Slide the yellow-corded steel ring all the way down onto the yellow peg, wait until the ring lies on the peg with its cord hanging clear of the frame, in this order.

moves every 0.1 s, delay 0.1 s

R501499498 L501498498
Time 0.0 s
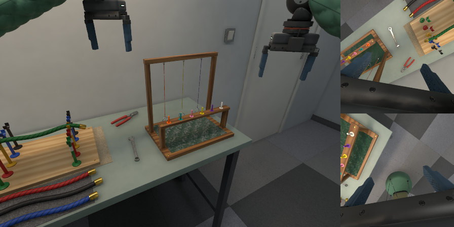C529 R589544386500600500595500470110e662542297 L454523392500600499405500530110e353523341

L503500497500497500500e504496502
L507502496500493500500e504491500
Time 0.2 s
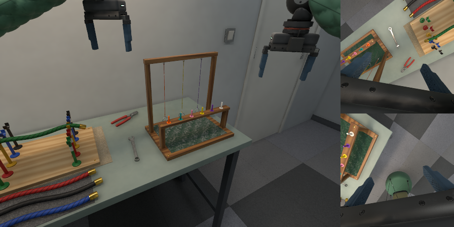C529 R589544386500600500595500470110e662542297 L454523391500600499404500529110e353523341

L514504494500486500500e505482498
L522508492500477500500e509479500
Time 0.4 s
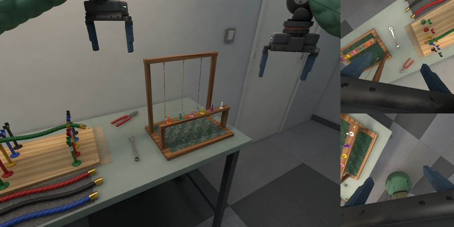C529 R589544386500600500595500470110e662542297 L457524391500600499402500520110e353519339

L530512491501469500500e513483505
L534515491501464499500e516490510
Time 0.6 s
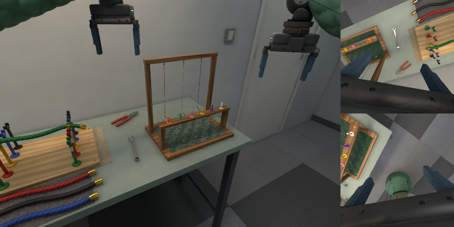C529 R589544386500600500595500470110e662542297 L463527389500600500400500498110e355515340

L534516492501461499500e518491512
L533516493501459499500e520490513
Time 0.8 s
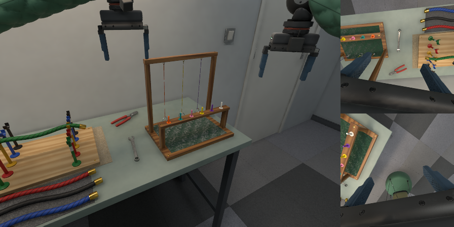C529 R589544386500600500595500470110e661542297 L469531388500600500404500471110e358513341

L533516495503459499500e521489513
L533515497504460499500e523488513
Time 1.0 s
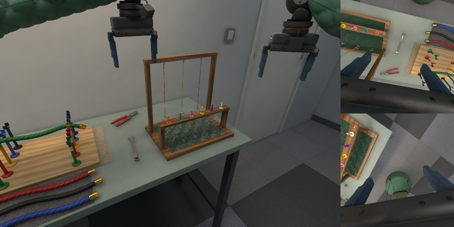C529 R589544386500600500595500470110e661542297 L476535387500600502417501444110e361511343

L532516498506459499500e524487512
L530515500507460498500e523488511
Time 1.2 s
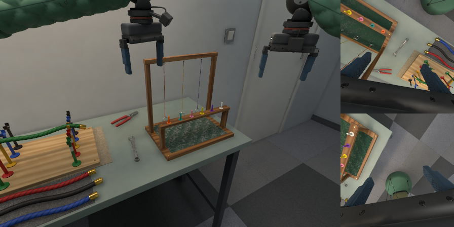C529 R589544386500600500595500470110e661542297 L483538387499600506438504422110e366507345

R500498499 L529514503508461497500e524489512
L529515505508460496500e525489512
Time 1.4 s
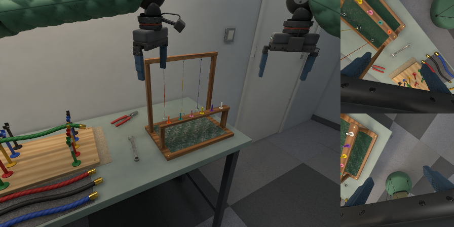C529 R589544386500600500595500470110e661542297 L489542388498599511463509408110e370504347

L528515506509461495500e526489512
L526515507509462495500e526490512
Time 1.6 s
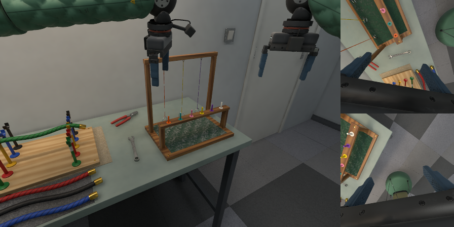C529 R589543386500600500595500470110e661541297 L495545389497599516490516402110e374501348

L525516509510461493500e527498516
L525516511510461492500
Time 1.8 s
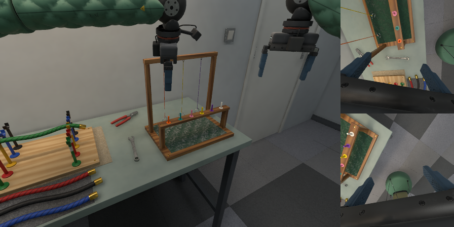C529 R589544386500600500595500470110e661541297 L500549392496597522519523405110e379500351

L524516513510462491500
L523516515511462490500
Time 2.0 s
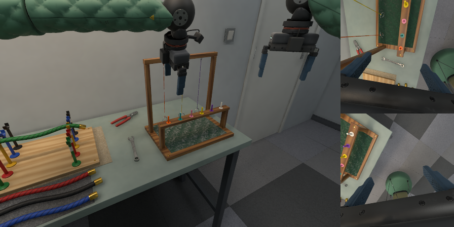C529 R589544386500600500595500470110e661542297 L505553394495596528546527415110e384499353

L522517516511462489500e530497513
L521517517511462488500e530498513
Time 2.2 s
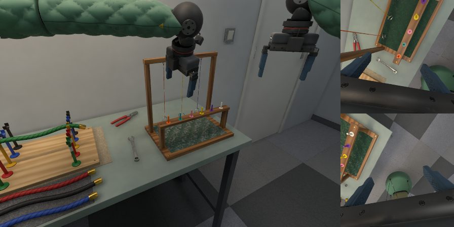C529 R589544386500600500595500470110e661541297 L509557398493594534569529434110e389498355

L520518518511463487500e529501514
L520518520510464486500e528505515
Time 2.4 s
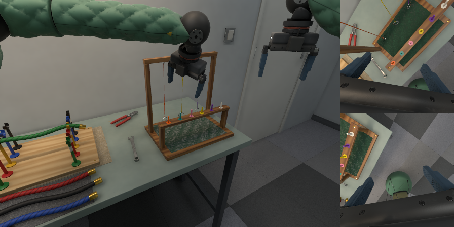C529 R589544386500600500595500470110e661541297 L514561402492592539587526457110e394498357

L518518521510465485500e528508515
L516518521509467485500e526510515
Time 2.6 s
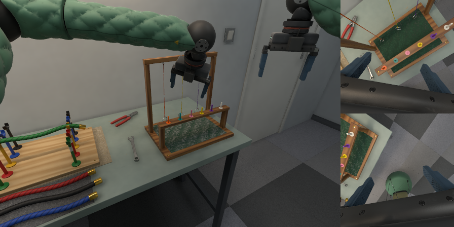C529 R589544386500600500595500470110e661541297 L518565407490590543597518483110e399498360

L513516518507473487500e522510513
L510512515506478489500
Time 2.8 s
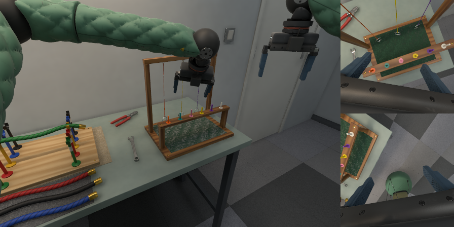C529 R589544385500600500595500470110e661541297 L520569411490588545599510504110e403500362

L507509510504484492500
L504504506502490494500
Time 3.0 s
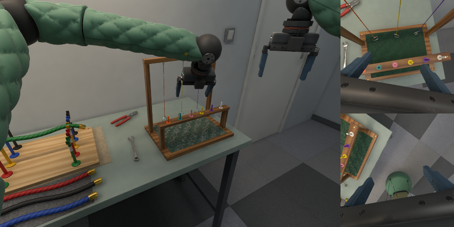C529 R589544385500600500595500470110e661541297 L522571414489588547598503517110e405501363

L502502503501495497500
L500500501501498499500
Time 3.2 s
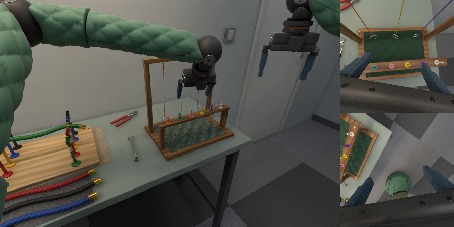C529 R589543385500600500595500470110e661541297 L523572415489588547598500521110e406501364

hold
hold
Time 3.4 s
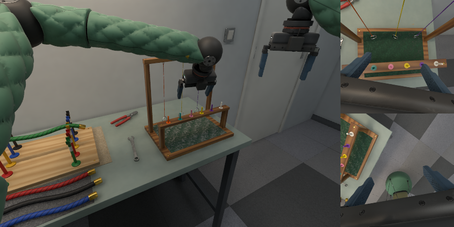C529 R589543385500600500595500470110e661541297 L523572415489587548598500522110e406501364

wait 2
L499498498
L499497497
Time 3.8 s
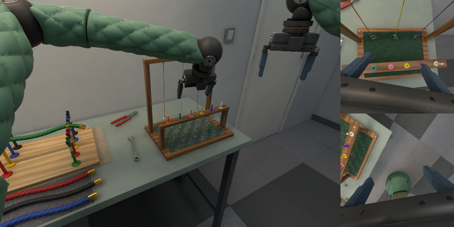C529 R589544385500600500595500470110e661541297 L523572415489587548598500522110e406501364

L499497498
hold
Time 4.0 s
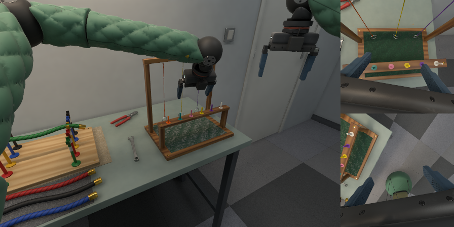C529 R589544385500600500595500470110e661541297 L523571414489587548598500522110e406501363

hold
L499500499500500500460
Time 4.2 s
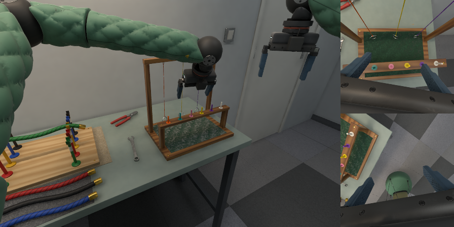C529 R589544385500600500595500470110e661541297 L523571415489587548598500522110e406501363

L496503502500501500460
L493508505501503499460
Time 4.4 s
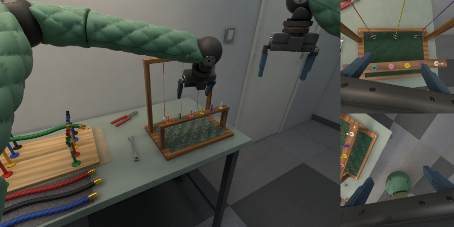C529 R589544385500600500595500470110e661541297 L522572415489587548598500521087e405502364

L488516511503505497469
L483523516504508496500
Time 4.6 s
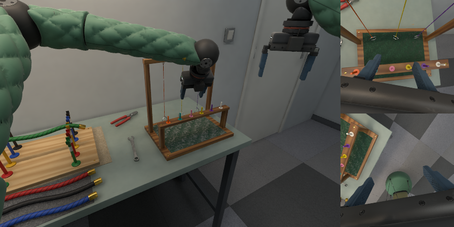C529 R589544385500600500595500470110e661541297 L520575417493587549598498518062e402505364

L482529521505510495500e477527503
L484532522505510495500e479527503
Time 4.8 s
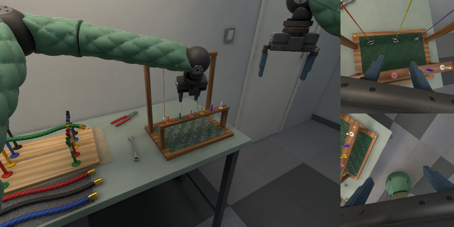C529 R589544385500600500595500470110e661541297 L516582422499585552599495511056e396510364

L489533522503507497500e490526506
L492534523502503499500e500525509
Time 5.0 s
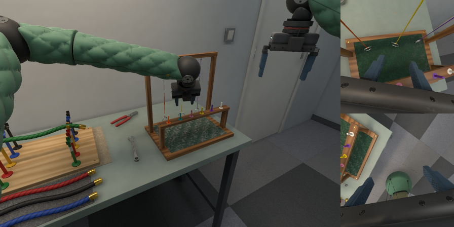C529 R589544385500600500595500470110e661541297 L514589427504584554600492505056e393514364

L497533523501501499500e508523511
R501499498 L499533522e512522512
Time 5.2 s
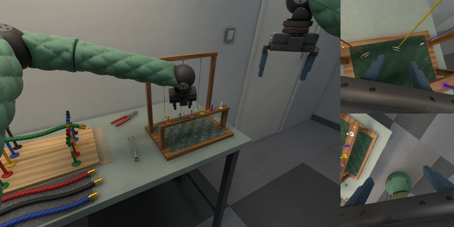C529 R589544386500600500595500470110e661541297 L513597432505584555600491504056e393518366

L500529519
R500498498 L500526516
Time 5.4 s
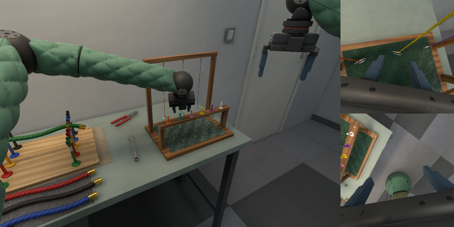C529 R589544385500600500595500470110e661542297 L513603436505584555600491504056e394522367

L500520513
L500515510
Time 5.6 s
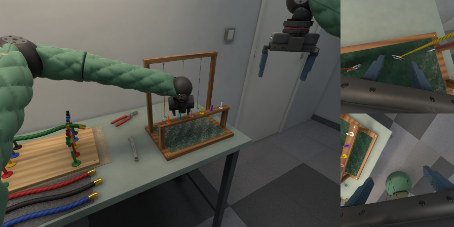C529 R589544385500600500595500470110e661541297 L513608439505584555600491504056e395525368

L501509506
L501505503
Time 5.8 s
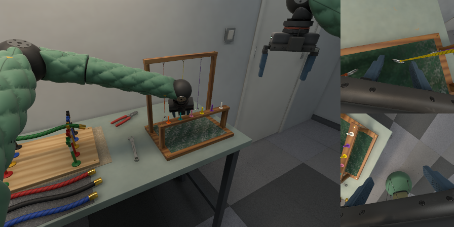C529 R589544385500600500595500470110e661541297 L513611441505584555600491504056e396527369

L500501501
hold
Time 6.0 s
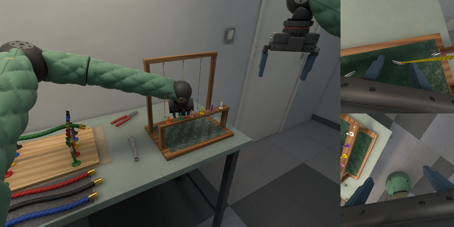C529 R589544385500600500595500470110e661541297 L513612441505583555600491504056e396527369

L500498499
hold
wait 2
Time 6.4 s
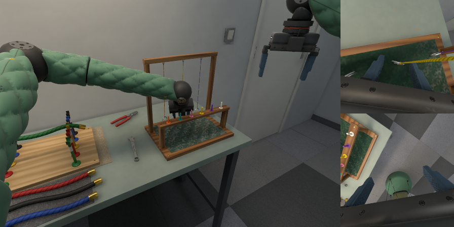C529 R589544385500600500595500470110e661541297 L513612441505583555600491504056e396527369

hold
L501498499
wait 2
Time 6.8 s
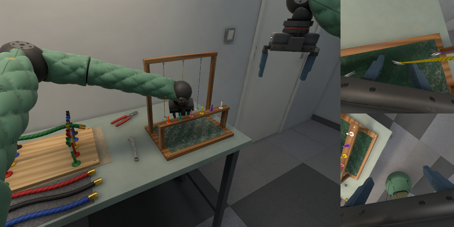C529 R589544385500600500595500470110e661541297 L513611441505583555600491504056e396527369

hold
L500498499500500500470
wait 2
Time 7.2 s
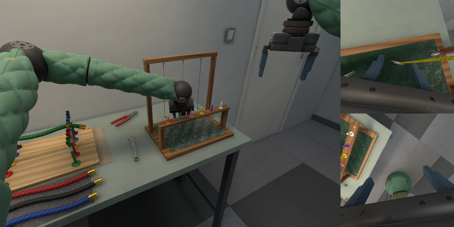C529 R589544385500600500595500470110e661541297 L513611441505583555600491504046e397527369

hold
hold
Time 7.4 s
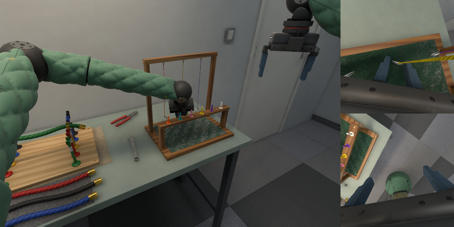C529 R589544385500600500595500470110e661541297 L513611442505583555600491504031e397527369

hold
L499497497
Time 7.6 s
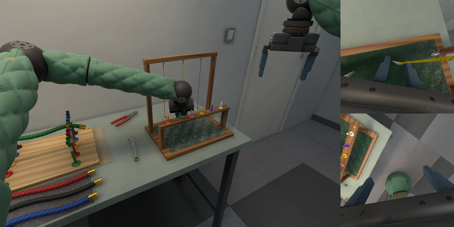C529 R589544385500600500595500470110e661541297 L513611442505583555600491504031e397527369

L499493495
L500486491e504494500
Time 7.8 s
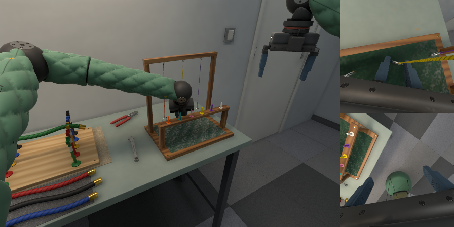C529 R589544385500600500595500470110e661541297 L513611441505583555600491504031e396527369

L500478486
L502470481
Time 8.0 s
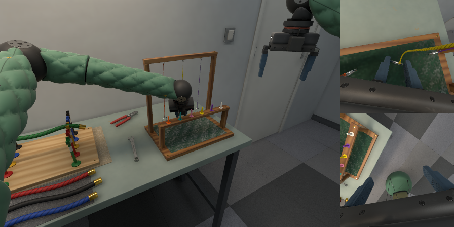C529 R589544385500600500595500470110e661541297 L513608439505583555599491504031e395524368

L504465478
L508462478e506484497
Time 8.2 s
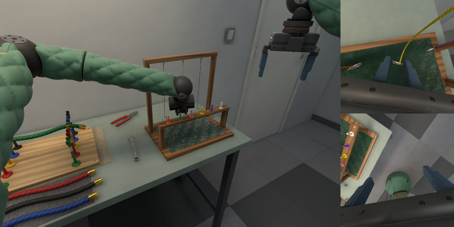C529 R589544385500600500595500470110e661541297 L514602435505583555599491504031e394521367

L512464479e510482498
L516467481497498500500
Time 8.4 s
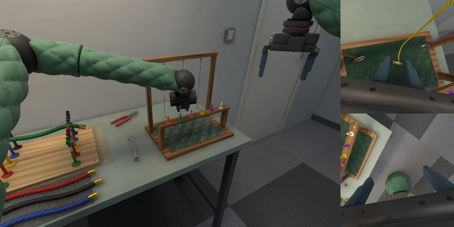C529 R589543385500600500595500470110e661541297 L516594431505583555599491504031e395516366

L517474484492494499500
L516483488488492498500
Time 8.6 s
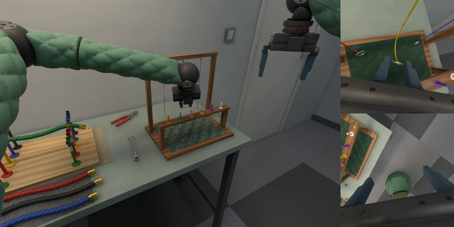C529 R589543385500600500595500470110e661541297 L519588427505585553599491506031e398513366

L515488490485490497500
L512491492484490496500
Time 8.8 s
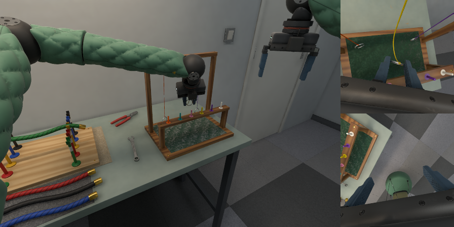C529 R589544385500600500595500470110e661541297 L522585425503589545599490514031e401513367

L511492492484490496500
L509494493485490497500
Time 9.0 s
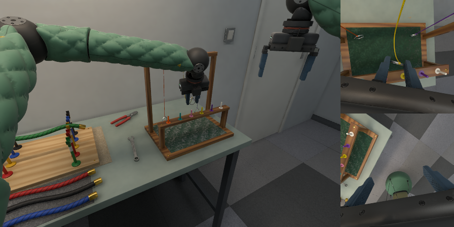C529 R589544385500600500595500470110e661541297 L525583423503594534597489522031e404513368

L509495493485489497500
L509496492485490497500
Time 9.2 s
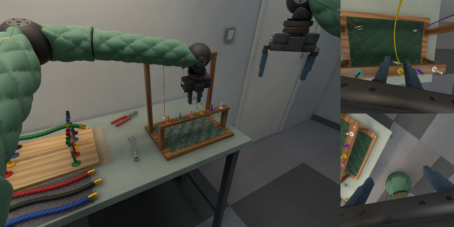C529 R589544385500600500595500470110e661541297 L527582422502597523595490531031e406514369

L509497492485490496500e517510508
L509498492485490496500
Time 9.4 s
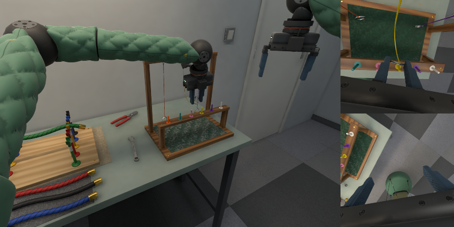C529 R589544385500600500595500470110e661541297 L529582421503599513592492539031e408516370

L509498491485490497500
L509498490486491497500
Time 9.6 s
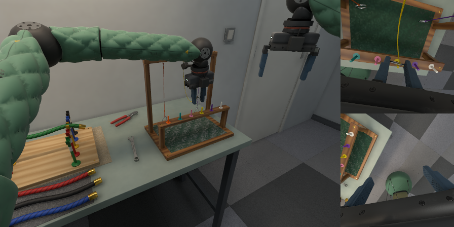C529 R589543385500600500595500470110e661541297 L531582419506600503588494546031e410517371

L508499490488492497500
L505499491492494498500
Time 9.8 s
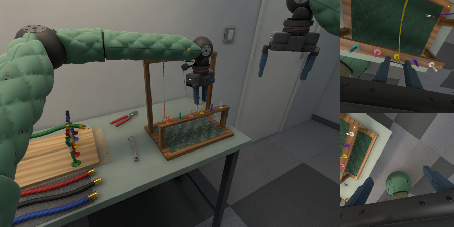C529 R589543385500600500595500470110e661541297 L533582417508599493585497552031e411519372

L503499493495496499500
L502499495497498499500
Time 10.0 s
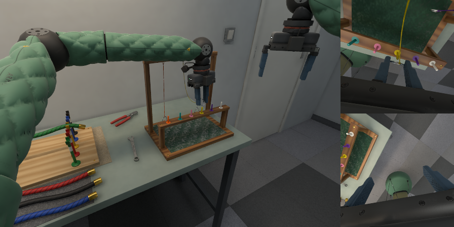C529 R589543385500600500595500470110e661541297 L534582415509599488583499556031e412520372

L500499497
hold
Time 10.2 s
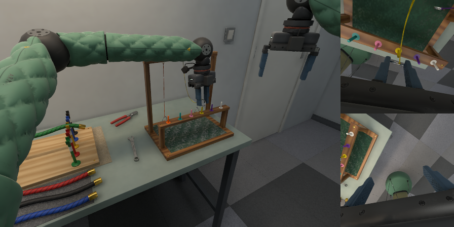C529 R589543385500600500595500470110e661541297 L534582415510599487582499557031e412520372

hold
hold
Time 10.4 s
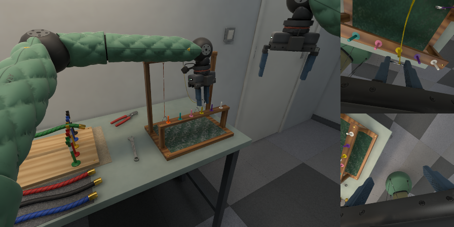C529 R589543385500600500595500470110e661541297 L534582415510599486582499557031e412520372

L500501499
L501504499
L500507500
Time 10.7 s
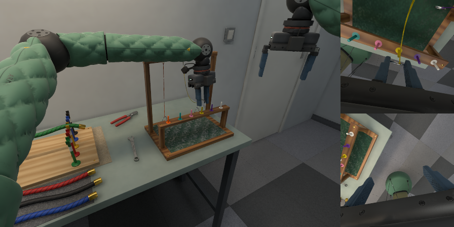C529 R589543385500600500595500470110e661541297 L534582415510599486582499557031e412521372

L499509500
L499510501
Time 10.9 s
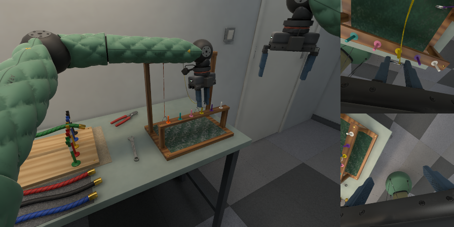C529 R589543385500600500595500470110e661541297 L534584415510599486582500557031e412522373

L499510500
L499510500
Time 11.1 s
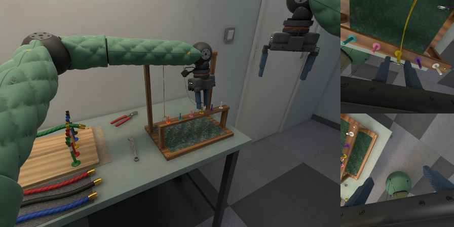C529 R589543385500600500595500470110e661541297 L534587415510599486582500557031e412523373

L499509500
L499506500
